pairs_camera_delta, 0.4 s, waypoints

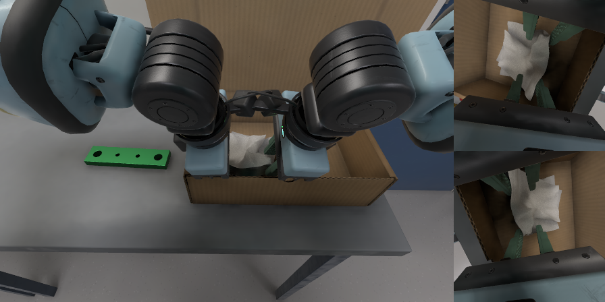R 78 16 384, -16 38 91, 0 -92 38, 28. L -7 14 386, 16 37 92, -1 93 -37, 28. Base. Head 0 50. Camera 347, 0 -64 -77

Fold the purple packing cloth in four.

R: position x=+0 y=-4 z=-27 rotation rx=-4.7 ry=+0.0 rz=+0.0 | L: position x=+0 y=-6 z=-35 rotation rx=-6.0 ry=+0.0 rz=+0.0 | base forward=+0 left=+0 turn_left=+0.0
